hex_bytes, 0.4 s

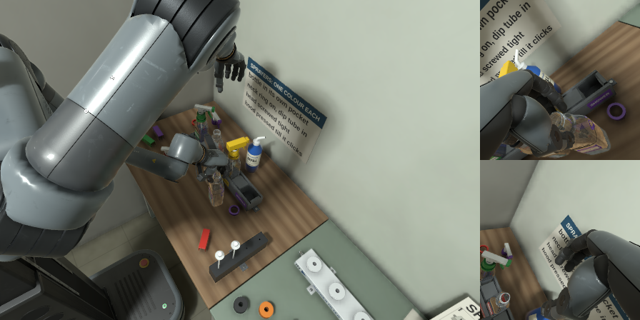R -1 482 720, 0 100 1, 39 -1 92, 58, tips 17 10 124, 27 84 124, 6 84 125, -16 84 121. L -10 746 542, 0 100 0, -81 0 -58, 31, tips 17 -23 124, 26 -71 124, 6 -72 124, -15 -72 121. Base. Camera 907, 7 77 64, 100 -9 0

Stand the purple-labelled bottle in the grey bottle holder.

800800800800800800664800800800800800800800800800800800800800800800800800800F178047807DA7FB83D7FB8008267F4809853800800800800
